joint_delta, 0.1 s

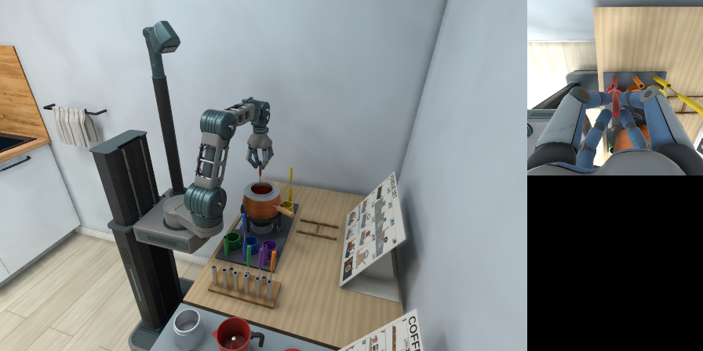R joints 22 -102 16 85 1 78 124, 287 328 1062, 0 0 -100, 70 -72 0, 24, tips 0 -21 157, 22 0 157, 0 21 157, -21 0 157. Torso joints 591. Base. Camera 656 -794 1671, -26 83 -49, 95 30 0

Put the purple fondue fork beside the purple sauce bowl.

R461547477438457589534499t500500500i501500500m500500500r500500500 B500500500
